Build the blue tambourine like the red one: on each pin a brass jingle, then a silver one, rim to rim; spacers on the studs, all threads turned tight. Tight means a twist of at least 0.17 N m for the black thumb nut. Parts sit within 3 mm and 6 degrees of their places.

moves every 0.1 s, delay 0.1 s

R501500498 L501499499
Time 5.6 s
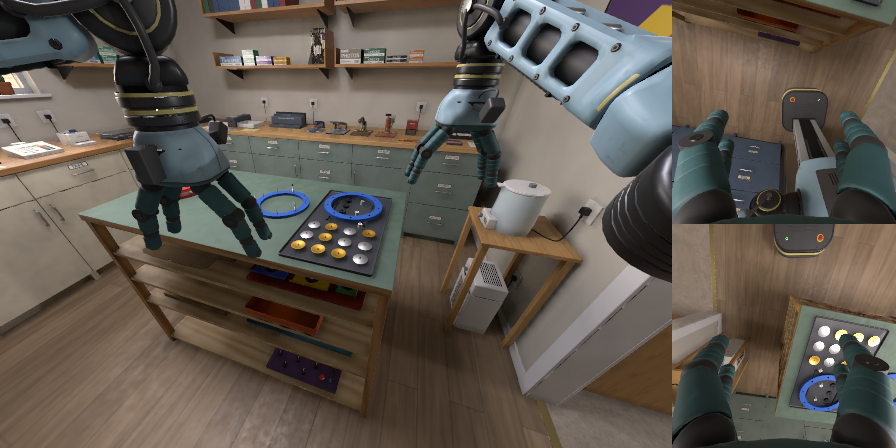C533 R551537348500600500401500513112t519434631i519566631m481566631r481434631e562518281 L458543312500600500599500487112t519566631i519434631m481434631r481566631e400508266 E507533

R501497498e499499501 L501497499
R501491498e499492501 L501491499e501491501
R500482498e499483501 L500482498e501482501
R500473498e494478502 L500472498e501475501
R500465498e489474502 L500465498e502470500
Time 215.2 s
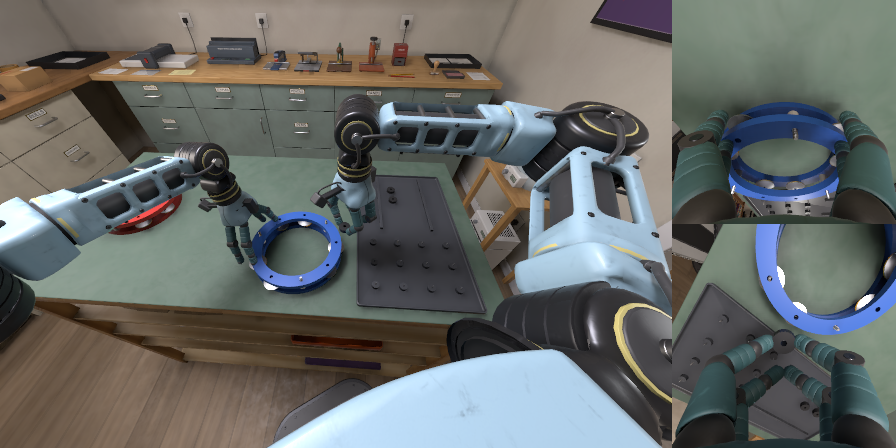C549 R503595331501600501430500572018t519483631i519517631m481507627r481492627e575541325 L451613339521598496520500598112t519566631i519434631m481433631r481567631e410549271 E474549

R438501448499461501500
R451501458499469501500 Lm500513504r500487504
R467501472499480501500 L500510499
R481501485499489501500
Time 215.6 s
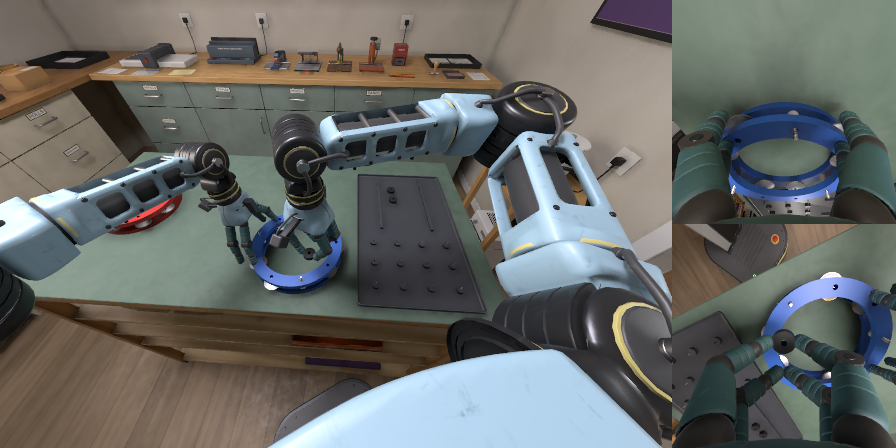C549 R486595318501600501409500542018t519483631i519517631m481507627r481493627e561538328 L451613339521598496520500598112t519566631i519434631m481433631r481567631e410549271 E474549

hold
Lr500486504
hold
hold
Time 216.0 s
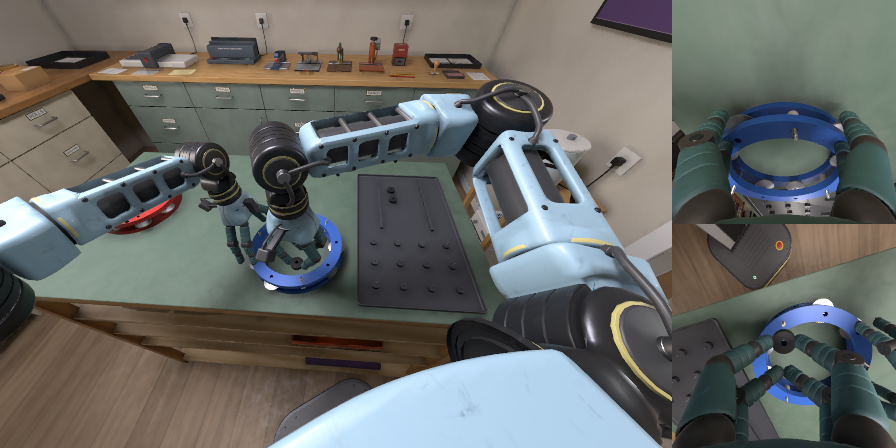C549 R481595314500600501406500533018t519483631i519517631m481507627r481492627e556538329 L451613339521598496520500598112t519566631i519434631m481433631r481567631e410549271 E474549

Lm500514505
hold
R500501500 Lr500486504
Lm500515505
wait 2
R500514500 Lr500485505
R501526500 Lm500516505
R501534500
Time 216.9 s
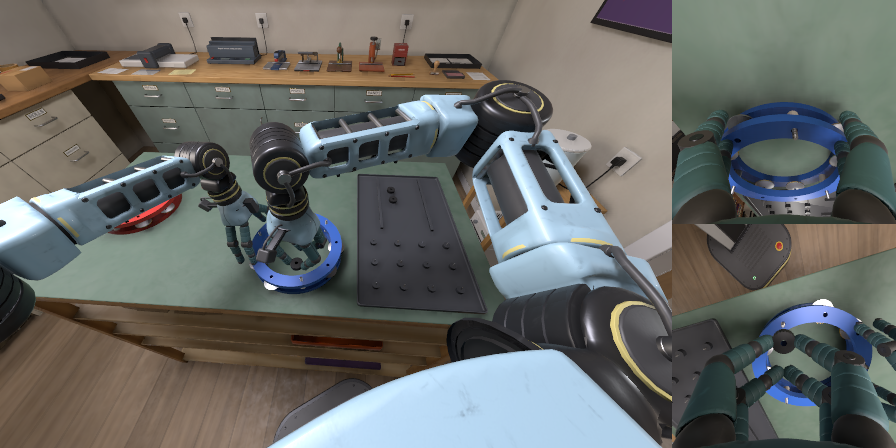C549 R481596314500600501406500533018t519483631i519517631m481507627r481492627e556539329 L451613339521598496520500598112t519566631i519434631m481433631r481567630e410549271 E474549

R501531500
R500521500
R500511500 Lm500517505
Lr500484505
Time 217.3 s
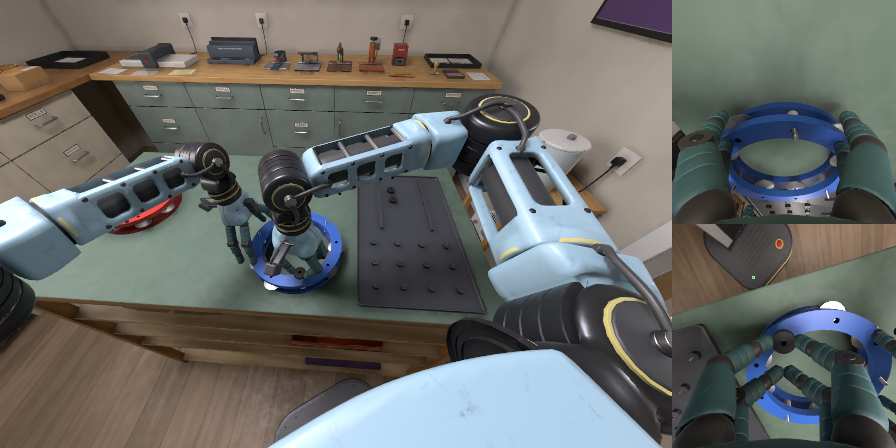C549 R482606314500600501406500533018t519483631i519517631m481507627r481492627e556543330 L451613339521598496520500598112t519566631i519434631m481433631r481567631e410549271 E474549

hold
hold
Lr500484506
R500501500
Lm500517505r500483506
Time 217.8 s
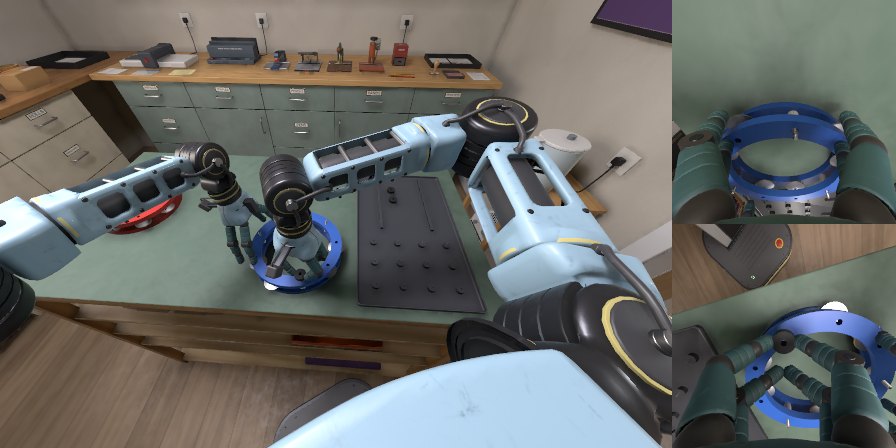C549 R482607314500600501406500533018t519483631i519517631m481507627r481492627e556544330 L451613339521598496520500598112t519566631i519434631m481433631r481567631e410549271 E474549

R500503500 Lr500483505
R499505500
R499507500 Lm500518505
R500508500
